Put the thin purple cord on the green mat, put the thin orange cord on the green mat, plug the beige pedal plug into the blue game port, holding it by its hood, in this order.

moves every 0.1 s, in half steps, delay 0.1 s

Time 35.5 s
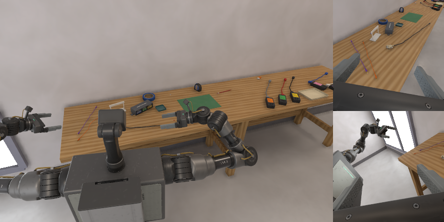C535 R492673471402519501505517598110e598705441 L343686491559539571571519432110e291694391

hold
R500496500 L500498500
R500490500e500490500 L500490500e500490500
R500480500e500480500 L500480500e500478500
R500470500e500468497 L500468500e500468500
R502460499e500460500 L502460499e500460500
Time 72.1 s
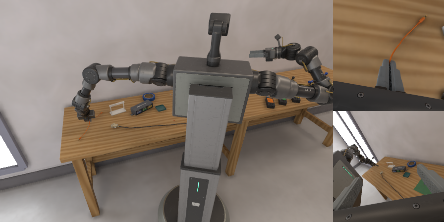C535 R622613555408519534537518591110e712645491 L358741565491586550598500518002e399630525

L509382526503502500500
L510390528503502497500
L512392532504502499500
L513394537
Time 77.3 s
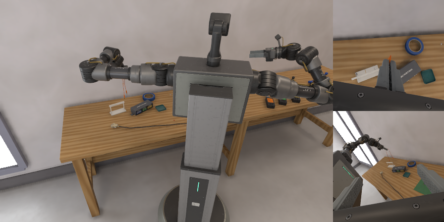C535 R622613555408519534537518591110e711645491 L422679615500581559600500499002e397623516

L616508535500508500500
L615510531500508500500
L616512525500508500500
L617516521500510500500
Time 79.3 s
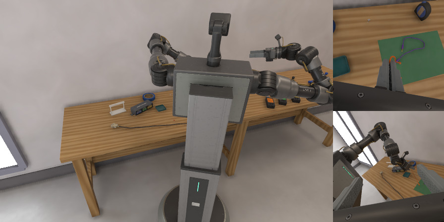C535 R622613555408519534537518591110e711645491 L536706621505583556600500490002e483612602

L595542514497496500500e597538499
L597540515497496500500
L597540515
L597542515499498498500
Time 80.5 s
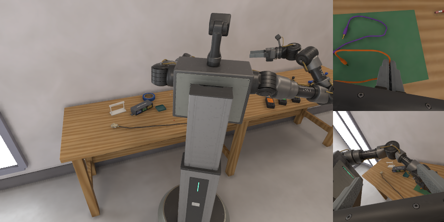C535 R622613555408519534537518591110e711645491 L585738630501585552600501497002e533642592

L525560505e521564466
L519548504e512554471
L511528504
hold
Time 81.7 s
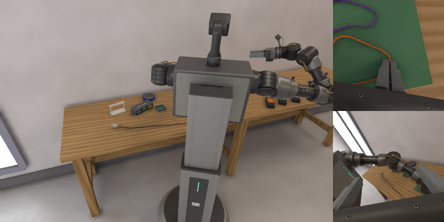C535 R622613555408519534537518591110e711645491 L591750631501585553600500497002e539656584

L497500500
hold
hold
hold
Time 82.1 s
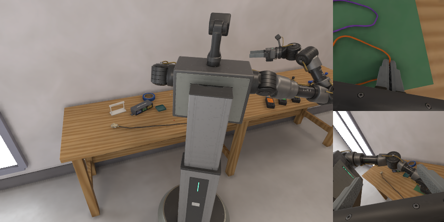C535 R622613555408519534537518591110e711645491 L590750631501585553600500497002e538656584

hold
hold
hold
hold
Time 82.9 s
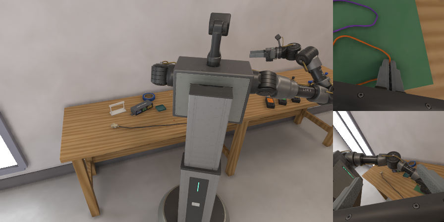C535 R622613555408519534537518591110e711645491 L590750631501585553600500497002e538656584

hold
hold
hold
hold
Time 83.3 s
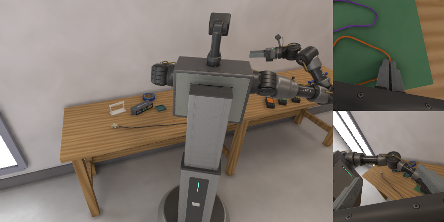C535 R622613555408519534537518591110e711645491 L590750631501585553600500497002e538656584

hold
hold
L500500500500500500524
hold
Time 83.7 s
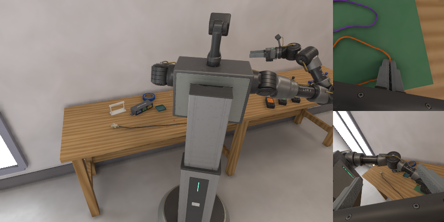C535 R622613555408519534537518591110e711645491 L590750631501585553600500497002e538656584

hold
hold
hold
hold
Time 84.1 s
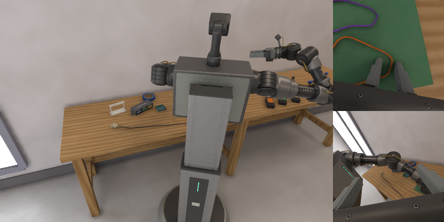C535 R622613555408519534537518591110e711645491 L591750631501585553600500497026e538656584

L500498500
L499476496
L496448493
L484420493
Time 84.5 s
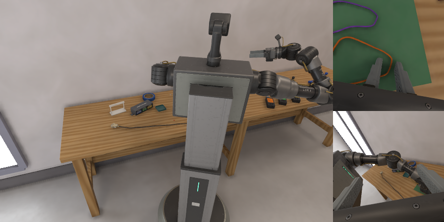C535 R622613555408519534537518591110e711645491 L590747630501585552600500497026e538655585

L466406497
L439414512502498499500
L415436527503494500500
L399462538503494500500e413464540
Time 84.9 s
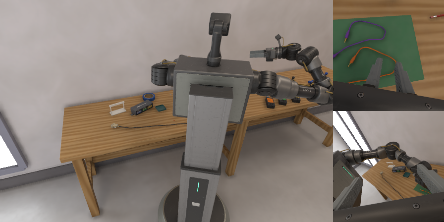C535 R622613555408519534537517591110e711645491 L582731631502585553600500497026e529644593

L390478543504494502500e406472535
L387488546504494502500e400480530
L388490545503494500500e400486522
L387490543504494499500e401482516
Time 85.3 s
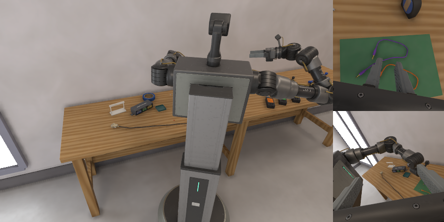C535 R622613555408519534537518591110e711645491 L561726639499583556600500501026e510639600

L386492536504494499500
L384494530506494500500
L384492527504494502500
L382494521503492500500
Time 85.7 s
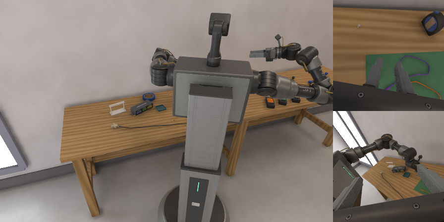C535 R622613555408519534537518591110e711645491 L538725646497581558600500506026e490635603

L381496514502488499500
L380498507500486500500e409484485
L381498501501486502500
L381498496501486502500
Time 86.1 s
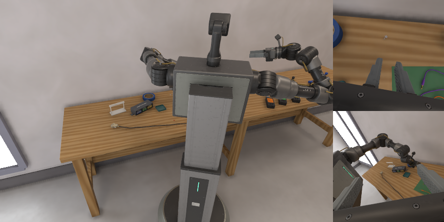C535 R622613555408519534537518591110e711645491 L514724649492581559599500514026e470633600

L380500489500486500500
L381498483502486499500
L381500477503486500500
L383500470501486502500e416490456
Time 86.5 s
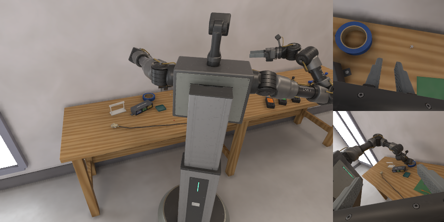C535 R622613555408519534537518591110e711645491 L491723646486580558597500523026e452631594

L385500464500486500500e415488449
L387500457500482500500e418492446
L389500450499478498500e425494443
L393500441496474498500
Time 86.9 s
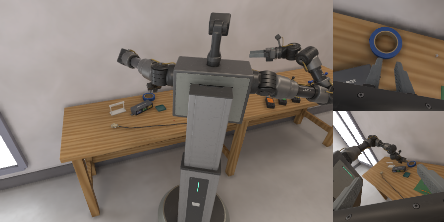C535 R622613555408519534537518591110e711645491 L468724638480580557594500534026e435630584

L396500436496474498500
L402502431496474498500
L404502424497474500500
L410504416497474500500
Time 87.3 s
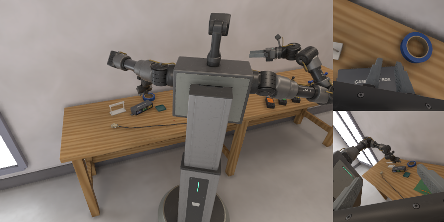C535 R622613555408519534537518591110e711645491 L448724625472582551587499550026e421629572

L417508411496476498500
L424512407496476498500
L430514405496474498511
L439516403496470498500
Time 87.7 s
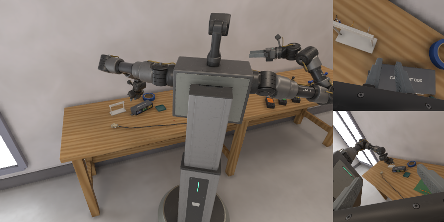C535 R622613555408519534537517591110e711645491 L432725607465583543577499564026e410629557

L444518400495466494521
L450518401495462494500
L451520395495460494510
L457524390495460494500
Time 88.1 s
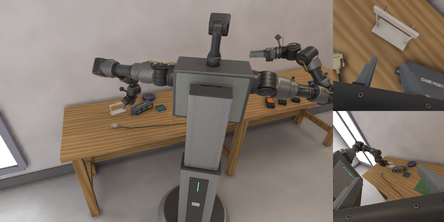C535 R622613555408519534537518591110e711645491 L421729587459585532560499580053e404630545

L458526389496460493507
L463524395495464494500
L471520407495470494500
L480516433496478495500
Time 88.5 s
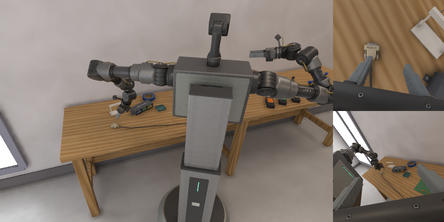C535 R622613555408519534537517591110e711645491 L413734566456588518537499593062e401630535

L487510456497486497500
L493506480499494498500
hold
hold
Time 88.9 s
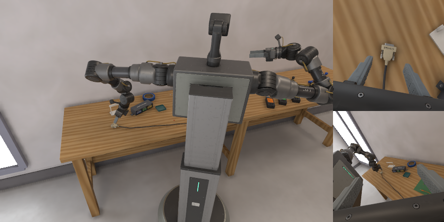C535 R622613555408519534537517591110e711645491 L411736558457589513529500596062e399629529

hold
hold
hold
L503498500
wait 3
L487516503500498500500
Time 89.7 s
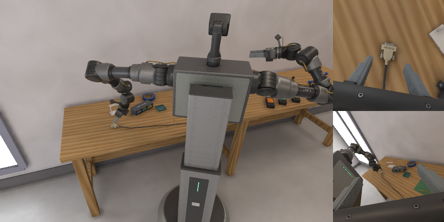C535 R622613555408519534537518591110e711645491 L411735558457589513529500596062e399629529

L472532508500496500496
L464542510500494500500
L464542510500494500500
L472538508
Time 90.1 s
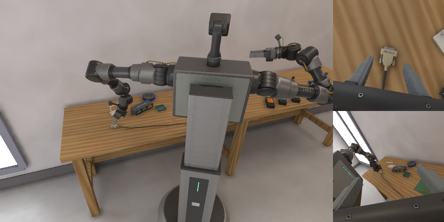C535 R622613555408519534537517591110e711645491 L407741559456589512526500596058e400630531

L481530506
L490522503
L493520501
L496522501
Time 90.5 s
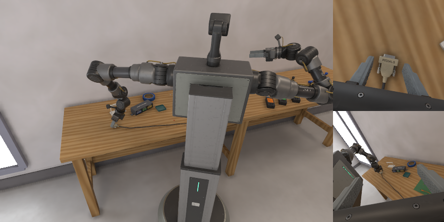C535 R622613555408519534537518591110e711645491 L403747560456589511525500597058e401632534

L496520501
L498512501
hold
hold
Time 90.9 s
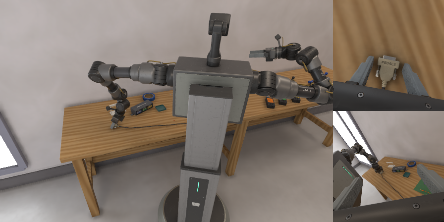C535 R622613555408519534537518591110e711645491 L402751560456589511525500597058e402633536

L500500500
hold
hold
hold
L500500500500498500460
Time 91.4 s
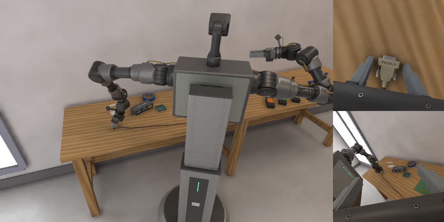C535 R622613555408519534537518591110e711645491 L402751560456589511525500597058e402633536

L500500500500498500460
L500500500500500500460
L500500500500500500460
L499500498500500500490
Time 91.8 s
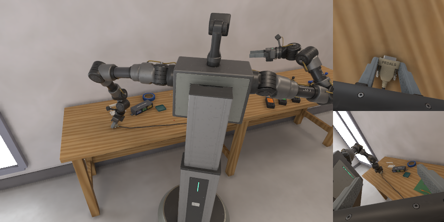C535 R622613555408519534537518591110e711645491 L402751560456589511525500597040e402633537

L500500500500500500490
L502484499500500500490
L502458499
L500444500
L499446498
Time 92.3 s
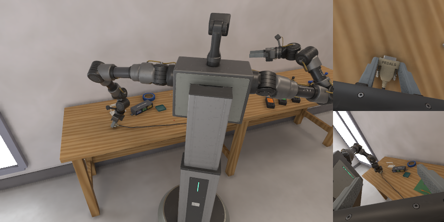C535 R622613555408519534537518591110e711645491 L402748560456589511524500597040e401632534

L499462498
hold
L500496503
hold
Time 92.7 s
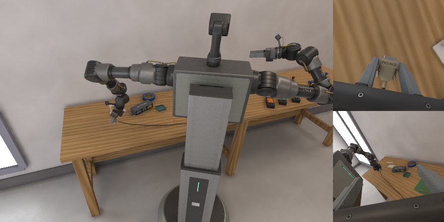C535 R622613555408519534537517591110e711645491 L402740560456589511524500597040e399628528

hold
L523496509501506502500
L547494521501514502500
L572492533501522502500
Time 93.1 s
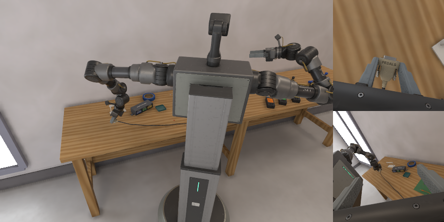C535 R622613555408519534537517591110e711645491 L403740561456589512526500597040e399629528

L589490540500526503500
L598490545500526503500
L600492547501528504500
L600496547503528503500
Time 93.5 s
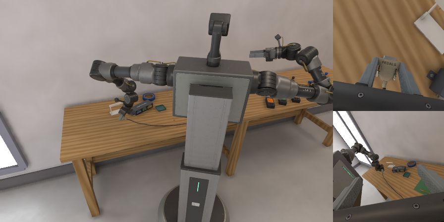C535 R622613555408519534537517591110e711645491 L419738568457588519541500591040e403633542

L598498545503528503500
L601502545501528502500e590534618
L600504544503528503500e609524628
L592504543501526504500e616510622
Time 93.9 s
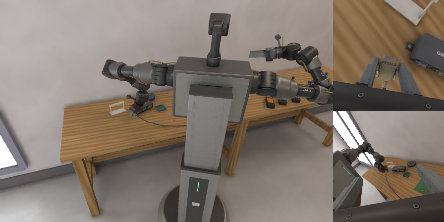C535 R622613555408519534537517591110e711645491 L439737577460587529558499581040e417641564

L578502536501522504500e609500601
L556502526501516502500e585492569
L536502514500510500500e558492540
L515502506
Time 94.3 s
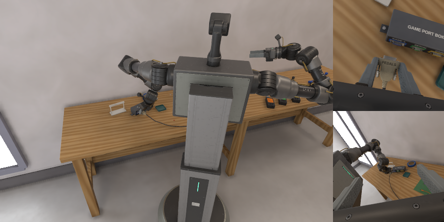C535 R622613555408519534537518591110e711645491 L455738585464586536570500571040e437641584

L506500500500502500500
hold
hold
hold
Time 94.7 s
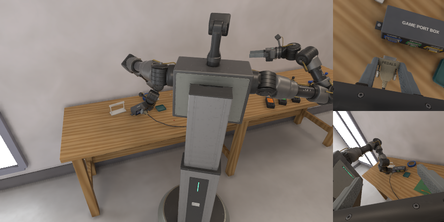C535 R622613555408519534537517591110e711645491 L457738586465586537572500570040e441641587

L495516507496500498500
L489534512493500495500
L483540517494502492500e428506443
L484534519494502492500e434510443
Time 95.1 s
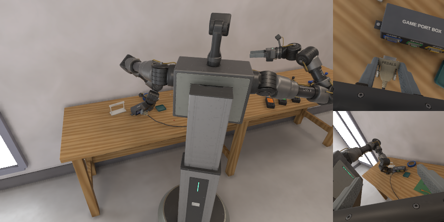C535 R622613555408519534537518591110e711645491 L456741587465587535571501570040e437642584

L486524517e447512453
L487514516e463508466
L487508516e475506474
L489506515e478504480
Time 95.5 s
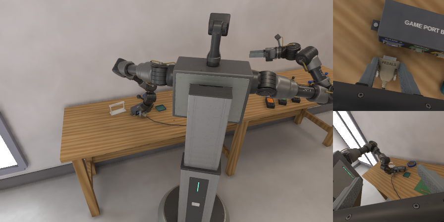C535 R622613555408519534537517591110e711645491 L453747590468589532572501569040e427644575

L491504508e487502488
hold
L498498501
hold
